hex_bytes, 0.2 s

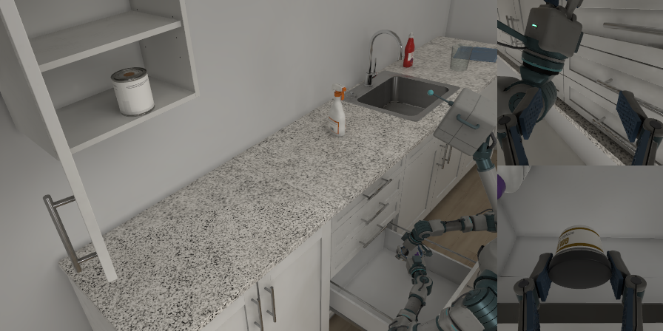R 626 1612 1551, -29 92 26, -66 1 -75, 57. L 609 1458 1429, 4 -1 100, -100 0 4, 80. Base. Camera 1842, -5 55 83, 100 9 0

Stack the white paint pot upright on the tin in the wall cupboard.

7708625BC6BD81252C75589F7C18388177FF8022AB800800800
